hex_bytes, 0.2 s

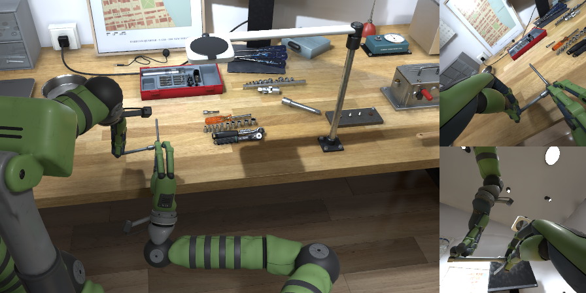R -147 724 813, -13 -30 94, 36 -90 -24, 6, tips 16 30 147, 24 53 144, 6 50 143. L -245 713 793, -9 100 -4, 16 -3 -99, 0, tips 15 -36 145, 23 -45 144, 6 -45 144. Camera 1628, 0 66 75, 100 0 0

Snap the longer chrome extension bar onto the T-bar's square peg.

7FF7FD803800800800FFF80080080080080080080080080077B7FE819800800800FFF7FF80C80A800800800800800800
